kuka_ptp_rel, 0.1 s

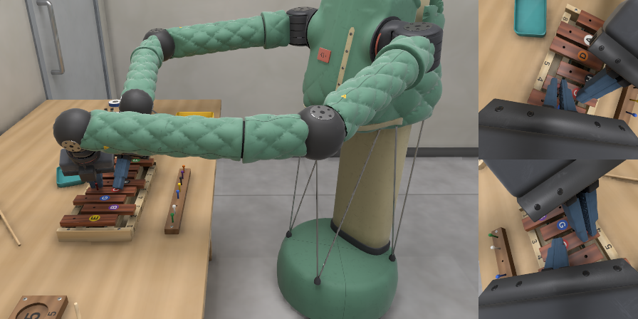R joints 85 28 -94 89 -113 46 -152, 945 53 59, 49 44 -75, 67 -74 0, 0. L joints 79 18 -74 54 103 -88 -79, 990 25 65, -20 -45 -87, -91 41 0, 7. Torso joints 594. Camera 1201 942 567, -51 -73 -45, -82 57 0

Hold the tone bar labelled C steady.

R: GRIP(0.2)
L: PTP_REL {A1 -0.24, A2 0.00, A3 0.01, A4 0.03, A5 -0.14, A6 0.17, A7 -0.08}
L: GRIP(0.1)
